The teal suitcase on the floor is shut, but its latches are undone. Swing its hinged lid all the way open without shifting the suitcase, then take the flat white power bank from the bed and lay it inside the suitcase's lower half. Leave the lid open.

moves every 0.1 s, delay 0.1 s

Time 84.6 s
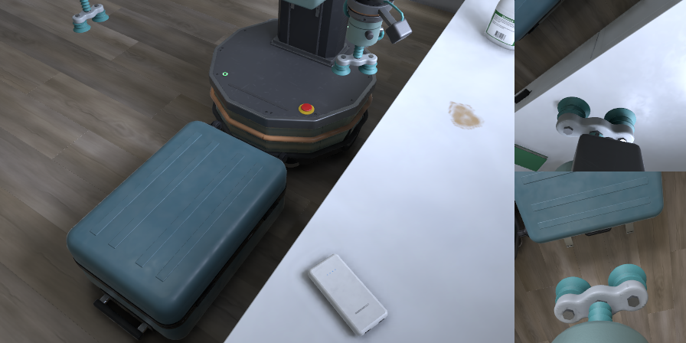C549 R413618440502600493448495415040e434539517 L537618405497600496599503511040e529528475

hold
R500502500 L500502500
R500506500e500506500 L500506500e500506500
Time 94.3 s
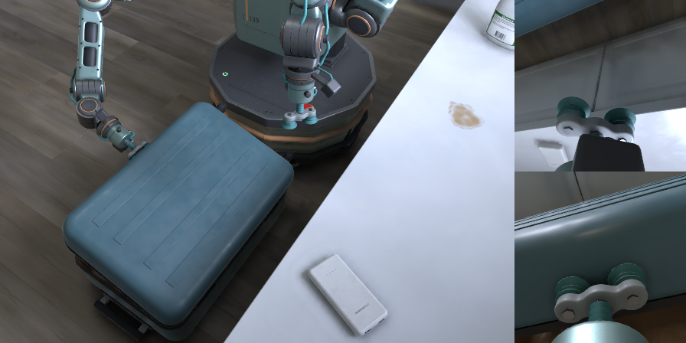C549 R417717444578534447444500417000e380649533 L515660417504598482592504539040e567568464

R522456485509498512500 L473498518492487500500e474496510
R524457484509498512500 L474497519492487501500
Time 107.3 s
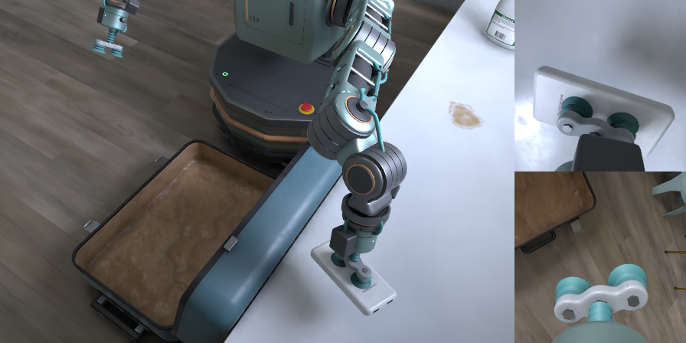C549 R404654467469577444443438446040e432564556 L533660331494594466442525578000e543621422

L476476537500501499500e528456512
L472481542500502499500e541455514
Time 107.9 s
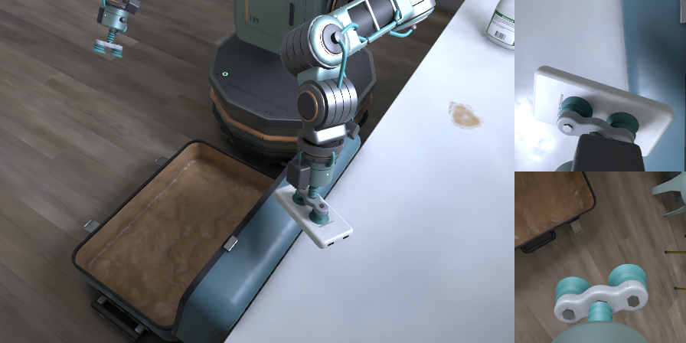C549 R404654467469577444443438446040e432564556 L516648355494594465445526580000e558598431

L469504546496503503500e517487509
L469506546493504505500
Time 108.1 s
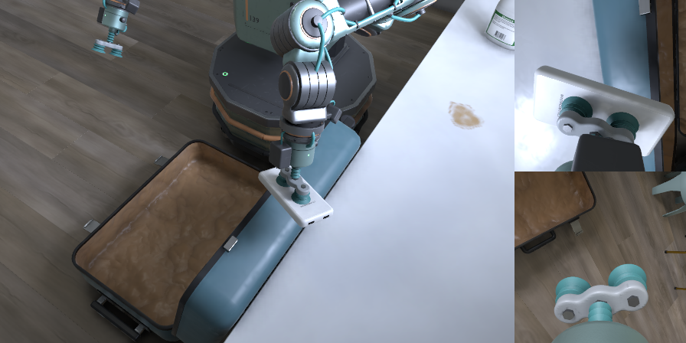C549 R404654467469577444443438446040e432564556 L509649364493593464446527580000e561593435

L470508545492505507500
L469508545491505507500
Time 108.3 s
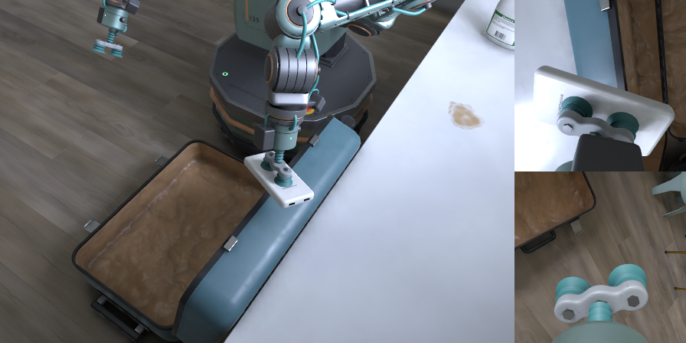C549 R404654467469577444443438446040e432564556 L502650374490591460448529580000e565591436

L469511544491504507500
L469513544491504506500
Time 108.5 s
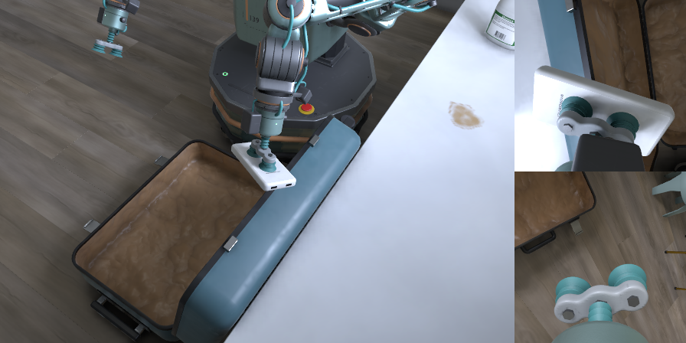C549 R404654467469577444443438446040e432564556 L495652383483587454449532580000e567590437

L469516543492504505500e485500500
L470519541493504505500e478501500
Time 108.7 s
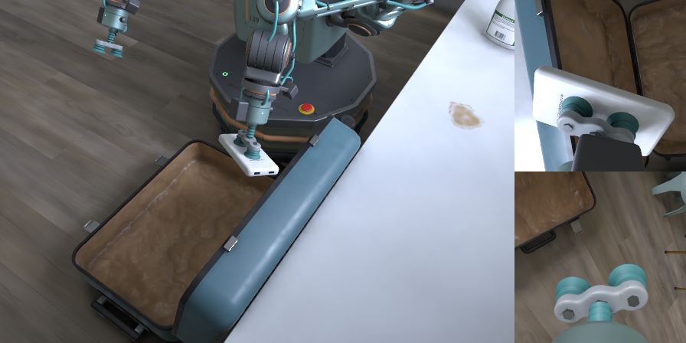C549 R404654467469577444443438446040e432564556 L488655393478583449450535579000e566589438

L470523540494504504500e471501502
L471524539495504502500
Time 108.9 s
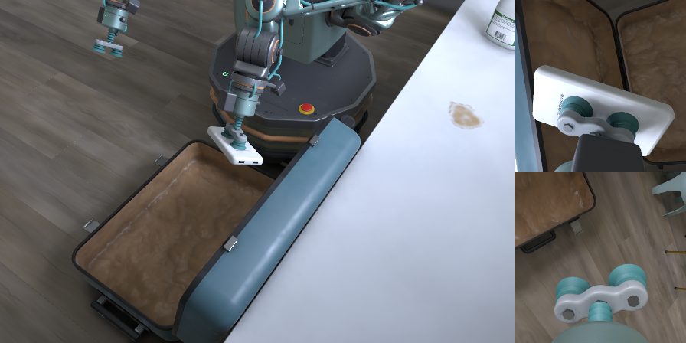C549 R404654467469577444443438446040e432564556 L481659401474580445451538579000e561590437

L472528536497503501500
L473532534498503501500
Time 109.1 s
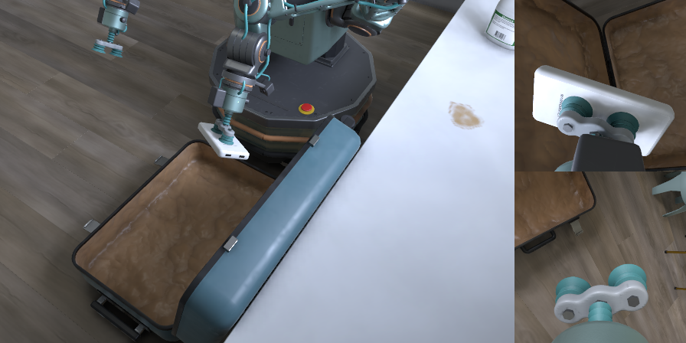C549 R404654467469577444443438446040e432564556 L475664409471577443453540579000e553590438

L475537531498503500500
L478540528499503499500
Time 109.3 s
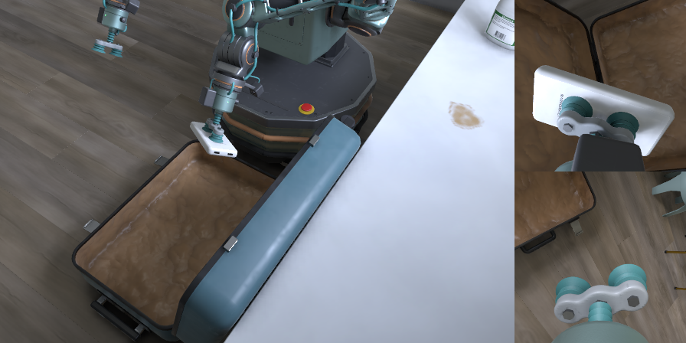C549 R404654467469577444443438446040e432564556 L468671417469576443454541579000e544591439

L481544523500502498500e460524500
L483547519501502498500e463529498
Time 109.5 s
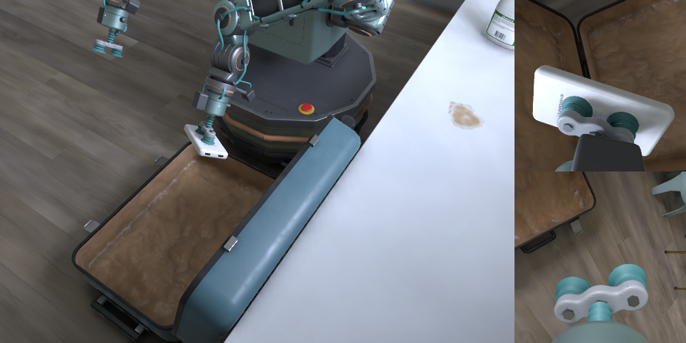C549 R404654467469577444443438446040e432564556 L463680423469576443457541580000e534594440

L486550515502502498500
L488551512502502497500
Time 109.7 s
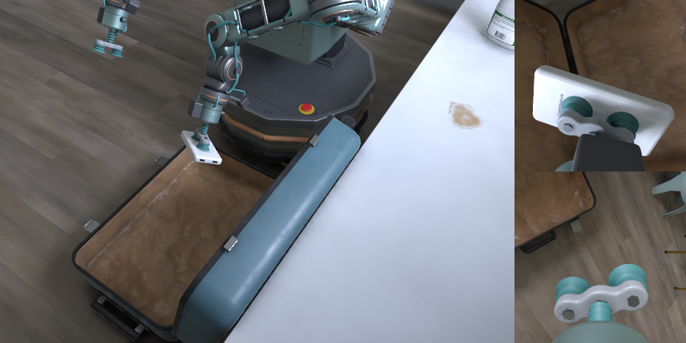C549 R404654467469577444443438446040e432564556 L459690426469578445458541581000e526601439

L491552508504502496500
L493552506505502495500
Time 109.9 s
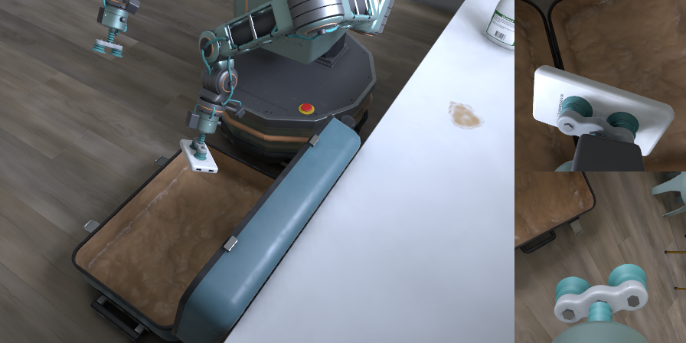C549 R404654467469577444443438446040e432564556 L456702429470579447461540583000e519608439

L495553504506502494500e486539492
L496554503508502493500
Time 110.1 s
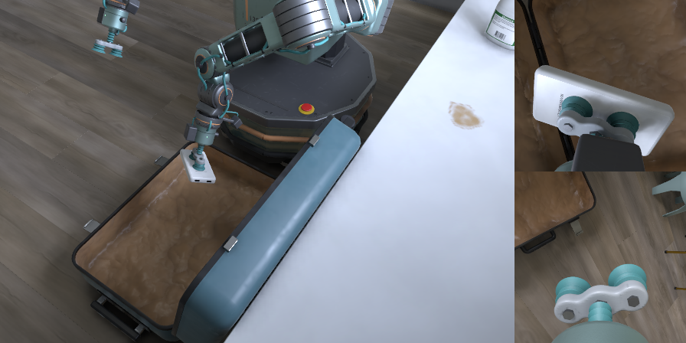C549 R404654467469577444443438446040e432564556 L455713430472583451463538585000e515615438

L498553501509501492500
L498552500509501492500
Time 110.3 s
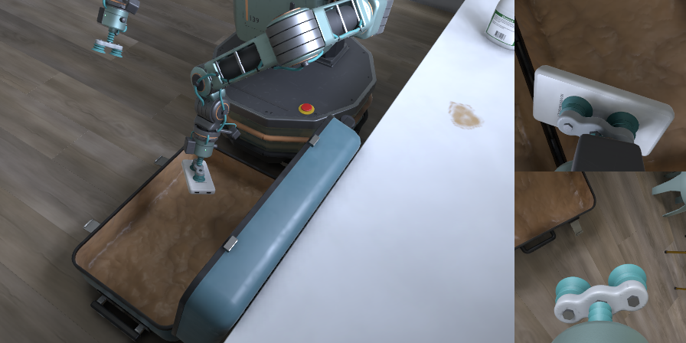C549 R404654467469577444443438446040e432564556 L454725431476587457467534588000e512625436

L499553500510501491500
L500554500510501491500
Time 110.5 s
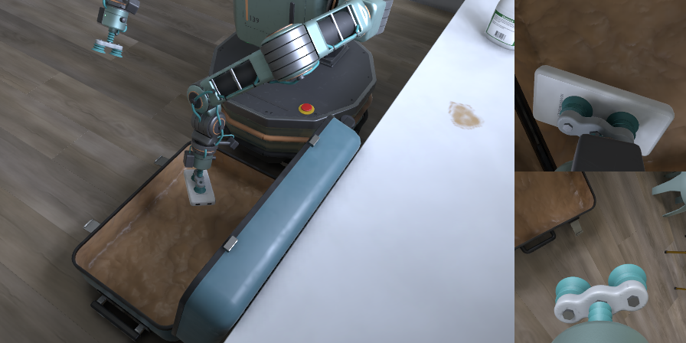C549 R404654467469577444443438446040e432564556 L453737431481591464469529590000e510633435

Re499500500 L500553500509501492500e492545503
L500552500508501494500
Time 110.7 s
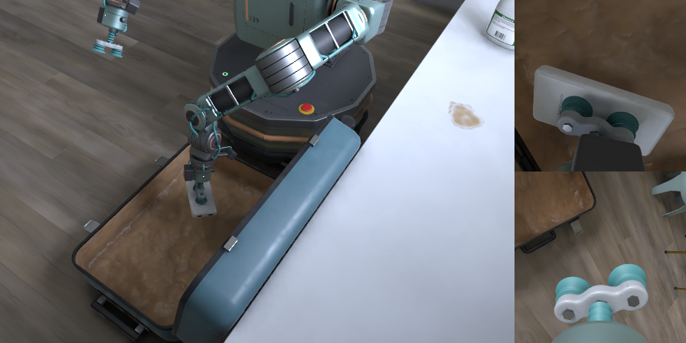C549 R404654467469577444443438446040e432564556 L453749431488595472472524593000e507642436

L500545500505501496500e497543506
L500536500e498533507
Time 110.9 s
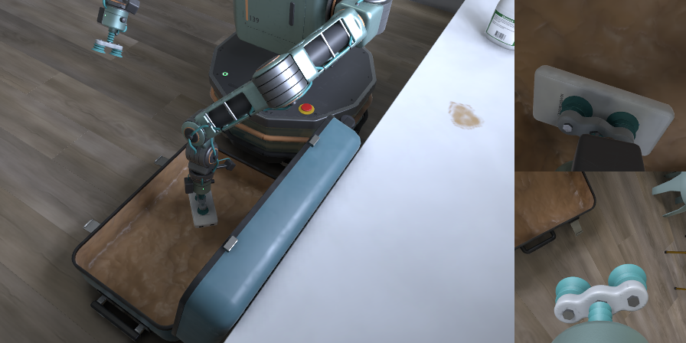C549 R404654467469577444443438446040e432564556 L453760431492597479473518595000e506652437

L500524499500500500500
L500514499
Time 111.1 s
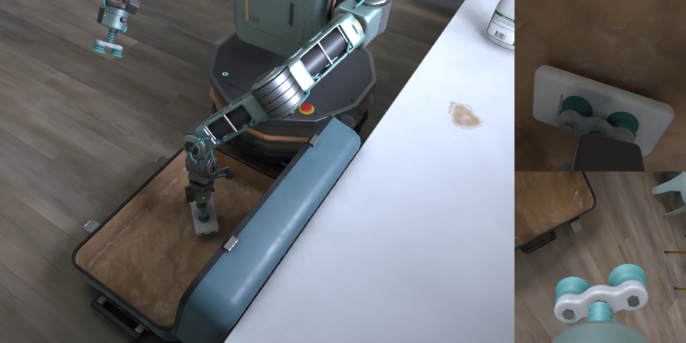C549 R404654467469577444443438446040e432564556 L453769431494598481474517595000e505660439

L500506500
hold
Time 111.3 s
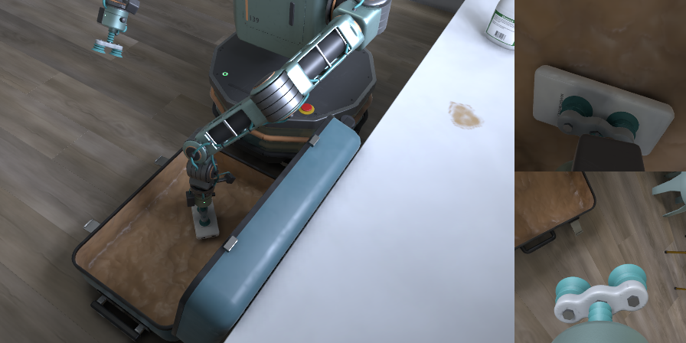C549 R404654467469577444443438446040e432564556 L453772430493598482474516595000e505663439

hold
hold
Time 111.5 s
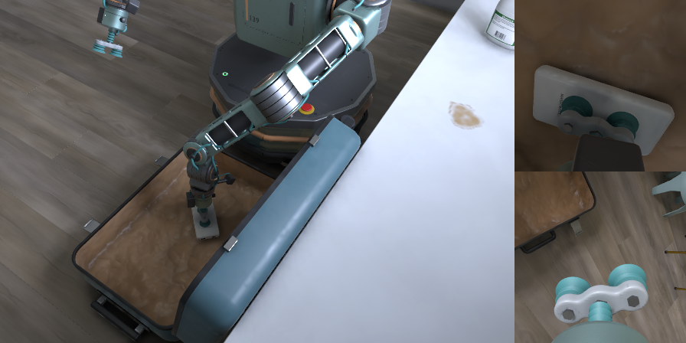C549 R404654467469577444443438446040e432564556 L453773431493598481474516595000e505664440

L500499501
L499500502
L499500503
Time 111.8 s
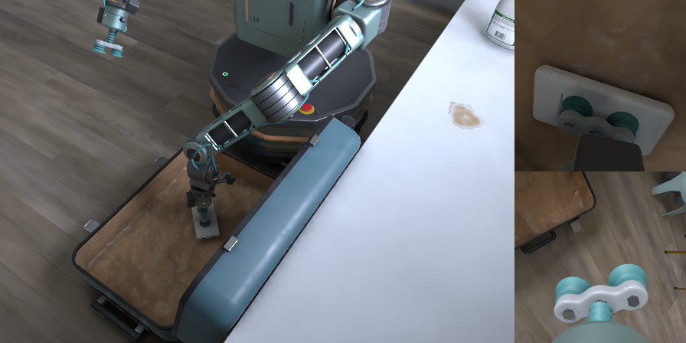C549 R404654467469577444443438446040e432564556 L453773431493598482474516595000e505664440

L499501503
L499502502
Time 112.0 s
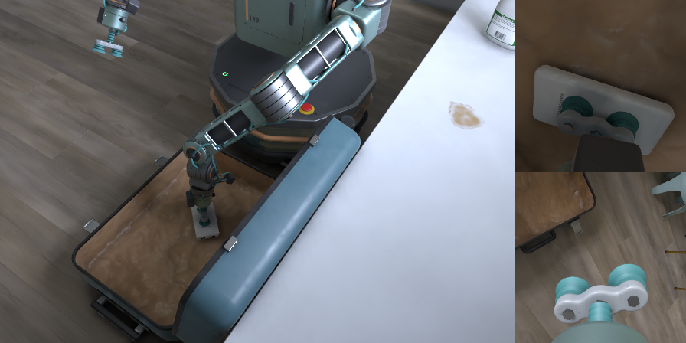C549 R404654467469577444443438446040e432564556 L452773431493598481474516595000e504664440

L500504501
L500504500
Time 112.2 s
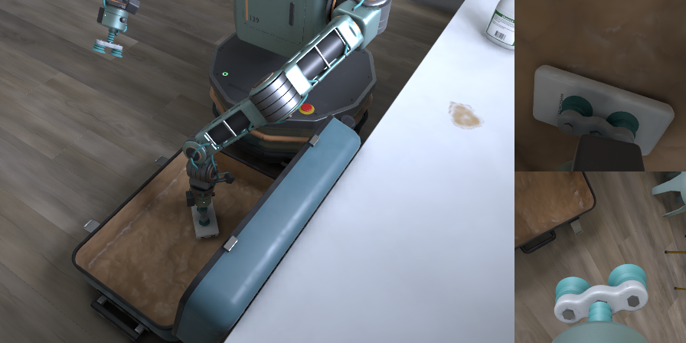C549 R404654467469577444443438446040e432564556 L452773432493598482474516595000e504664440

L500499500
hold
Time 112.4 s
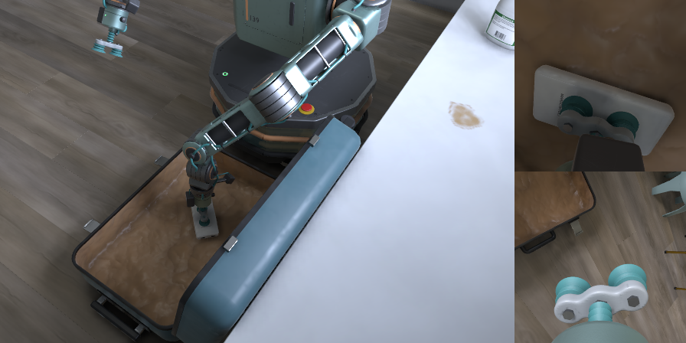C549 R404654467469577444443438446040e432564556 L452774432494598482474516595000e504665441

hold
hold
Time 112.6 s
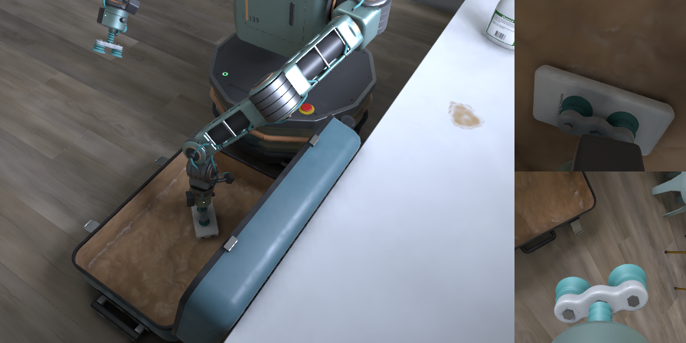C549 R404654467469577444443438446040e432564556 L452773432493598482474516595000e504664440

hold
hold
L500500499500500500530
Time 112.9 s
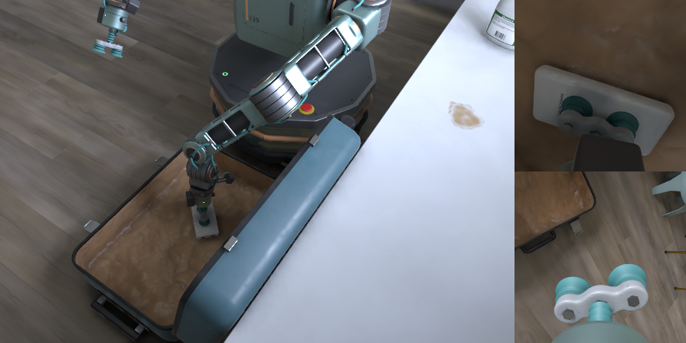C549 R404654467469577444443438446040e432564556 L452773432493598482474516595000e504664440

hold
hold
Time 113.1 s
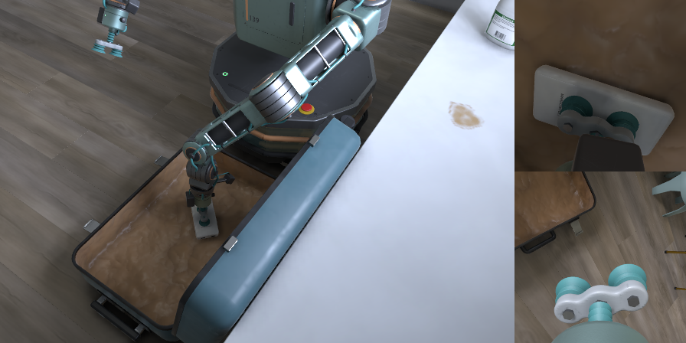C549 R404654467469577444443438446040e432564556 L452773432493598482474515595000e504664440

hold
hold
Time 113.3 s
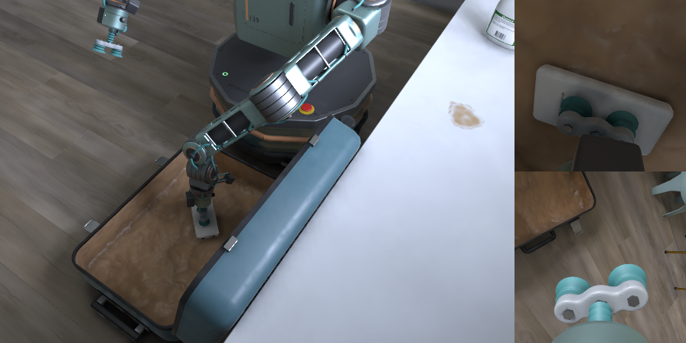C549 R404654467469577444443438446040e432564556 L452773432493598482474516595040e504664440

hold
L500497501
L500490501
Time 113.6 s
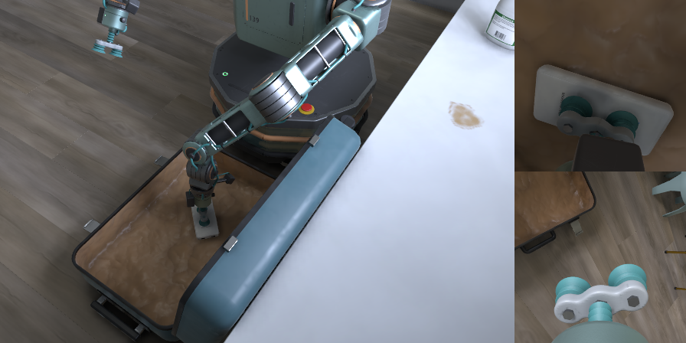C549 R404654467469577444443438446040e432564556 L452773432493598482474516595040e504664440

L500477500500500502500
L501461500499500505500
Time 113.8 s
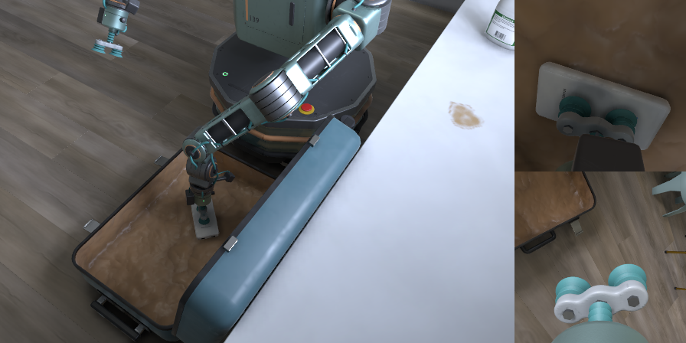C549 R404654467469577444443438446040e432564556 L452771432493598482474516595040e504663440

L501451500497501508500
L501448500496502510500e521459481
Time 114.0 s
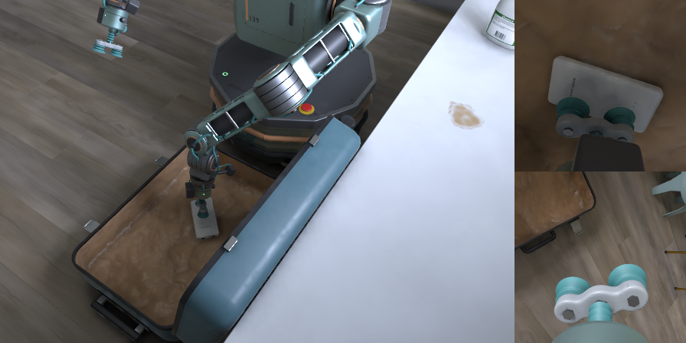C549 R404654467469577444443438446040e432564556 L452761432488597480474516595040e506656437

L501448501495502512500e525461482
L502448501495502514500
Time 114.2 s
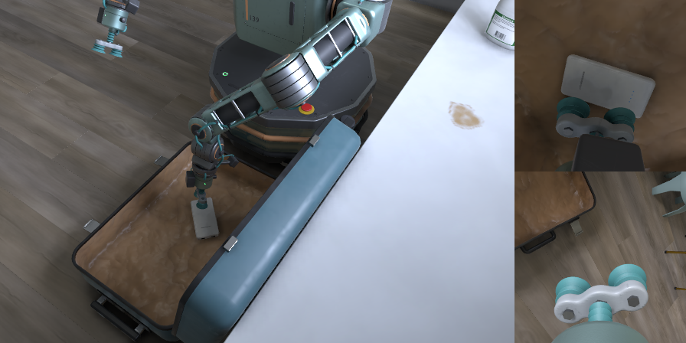C549 R404654467469577444443438446040e432564556 L453750432480595477474518595040e511647433

L502448502495502514500
L502447502495502514500
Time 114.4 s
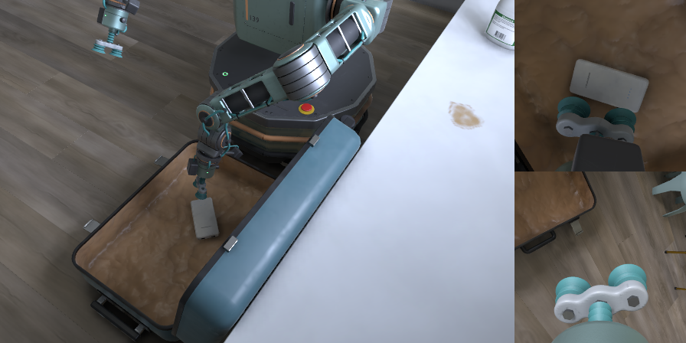C549 R404654467470577444443438446040e432564556 L453739432470591473473519594040e517638429

L502448501495502514500e528468492
L501449501495502513500e529471493
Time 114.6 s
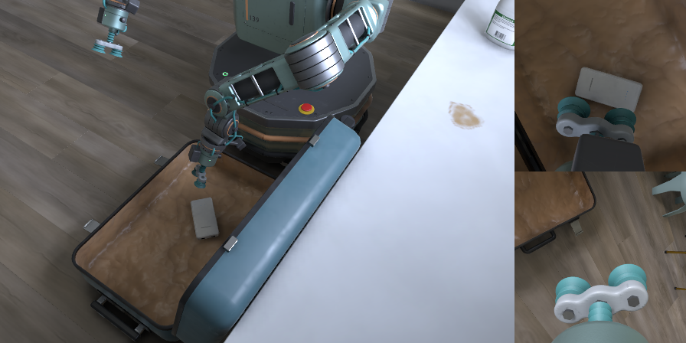C549 R404654467469577444443438446040e432564556 L454727433460587470473520594040e522630428

L501455500496501510500
L501468500498501506500
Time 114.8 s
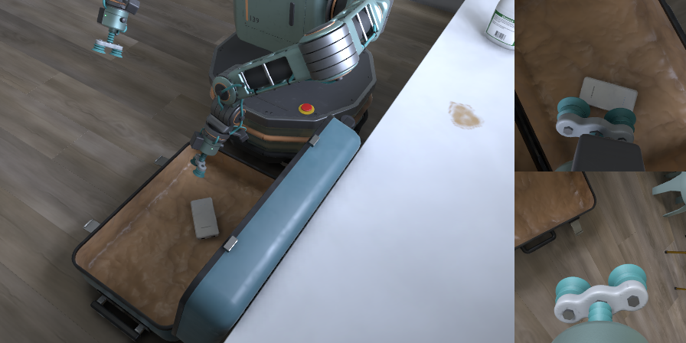C549 R404654467470577444443438446040e432564556 L454716433452581467472521594040e528624426

L500483500499501503500
L500493500
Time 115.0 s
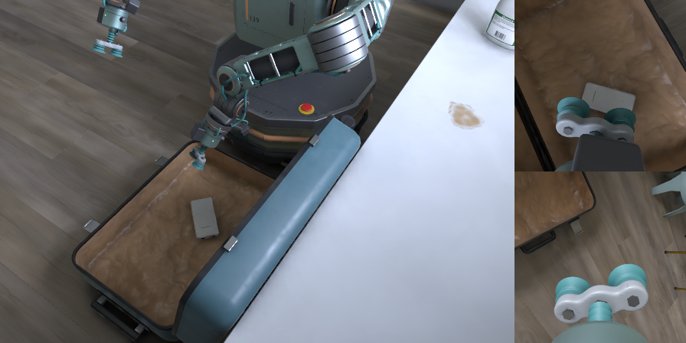C549 R404654467469577444443438446040e432564556 L454710433449579466472522593040e532619426

hold
hold
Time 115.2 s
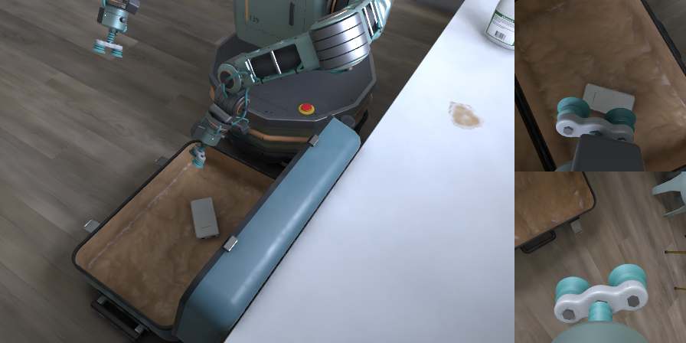C549 R404654467469577444443438446040e432564556 L454709433449579466472522593040e533618427

hold
hold
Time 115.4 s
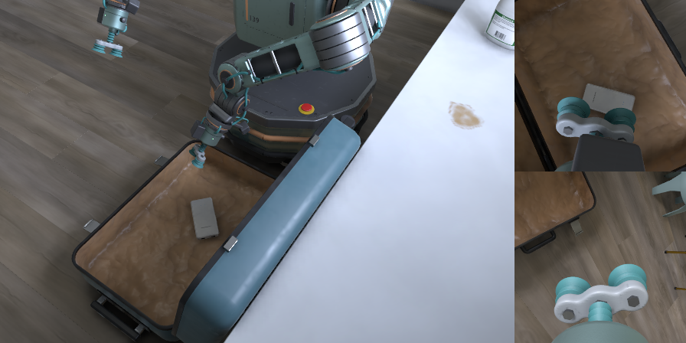C549 R404654467469577444443438446040e432564556 L454709433449579466472522593040e533618427

hold
hold
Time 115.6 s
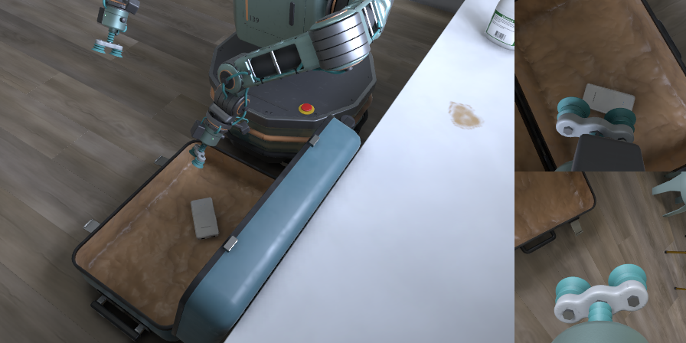C549 R404654467469577444443438446040e432564556 L454710433449579466472522593040e533618427

hold
hold
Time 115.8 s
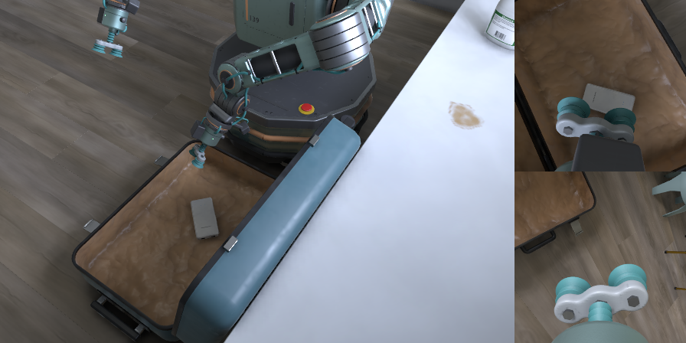C549 R404654467469577444443438446040e432564556 L454710433449579466472522593040e533618427

hold
hold
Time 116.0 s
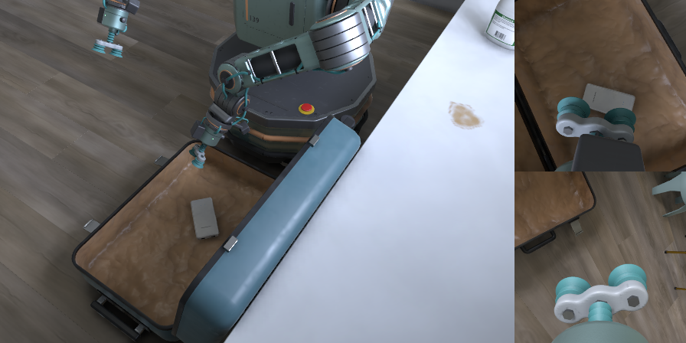C549 R404654467469577444443438446040e432564556 L454710433449579466472522593040e533618427

done
